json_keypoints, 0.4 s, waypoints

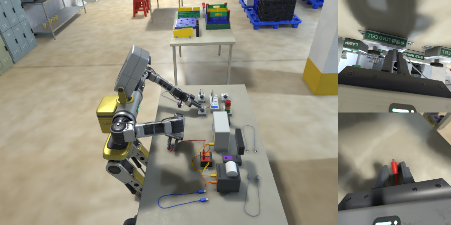R 285 -13 16, -25 -56 -79, -91 41 -1, 32. L 477 419 49, 80 0 -59, 1 100 0, 13. Base. Camera 442 -1187 1208, -10 79 -60, 99 8 -7
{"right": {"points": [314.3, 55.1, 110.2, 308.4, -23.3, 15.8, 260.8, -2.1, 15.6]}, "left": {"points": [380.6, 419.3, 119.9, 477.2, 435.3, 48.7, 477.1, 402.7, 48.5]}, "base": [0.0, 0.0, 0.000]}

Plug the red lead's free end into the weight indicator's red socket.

{"right": {"points": [315.5, 54.6, 109.7, 294.7, -16.5, 14.7, 276.4, -8.3, 14.7]}, "left": {"points": [381.2, 419.3, 119.6, 478.0, 429.0, 48.6, 477.9, 409.0, 48.5]}, "base": [0.2, 0.1, 0.000]}
